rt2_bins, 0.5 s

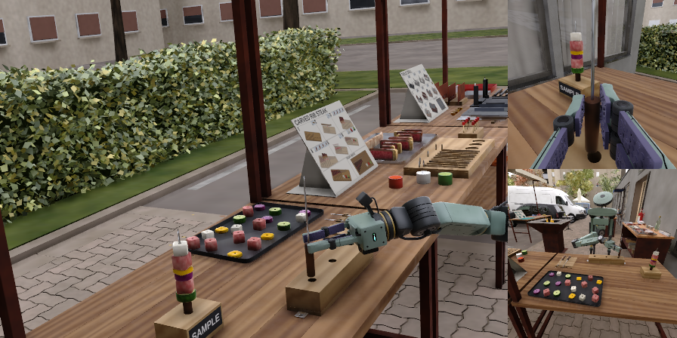R 717 238 956, 67 73 -11, 74 -67 0, 17. Base. Camera 71 1264 1437, 59 -77 -24, -80 -59 -9

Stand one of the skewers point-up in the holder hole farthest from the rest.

0 129 125 115 128 128 128 255 128 128 128
